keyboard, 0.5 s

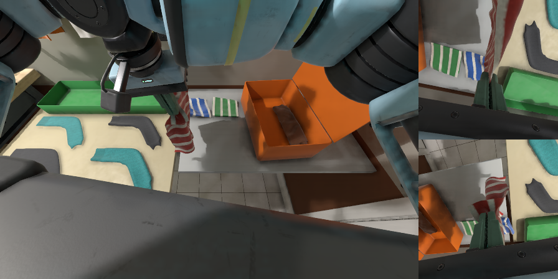R -85 233 235, 11 98 17, -99 12 -3, 2. L -88 234 419, 0 100 0, -100 0 -2, 2. Base. Head 9 57. Camera 1299, 0 84 54, 100 0 0

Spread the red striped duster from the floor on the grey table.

R> a23 f9 k1 j10 x2 L> a20 f5 w2 i2 x2
